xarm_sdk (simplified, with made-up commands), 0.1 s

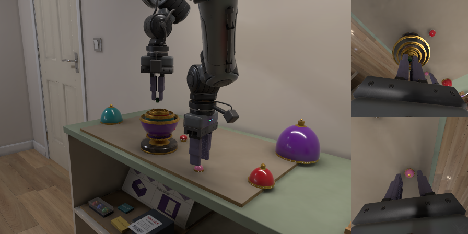R 180 -194 47, 0 0 -100, -94 -34 0, 38. L 181 18 177, 0 -1 -100, 76 -64 1, 11. Base. Camera -273 -695 335, 57 78 -26, 81 -59 2
right.set_servo_cartesian([180.2, -193.9, 47.1, 179.9, 0.0, -69.9])
right.set_gripper_position(342)
left.set_servo_cartesian([181.0, 18.2, 177.3, 179.7, 0.2, 49.8])
left.set_gripper_position(98)
base.move(0.0, 0.0, 0.0)

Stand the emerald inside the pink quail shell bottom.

right.set_servo_cartesian([180.2, -193.5, 47.2, 179.9, 0.0, -69.9])
left.set_servo_cartesian([178.8, 3.5, 164.3, 180.0, 0.0, 49.9])
left.set_gripper_position(81)
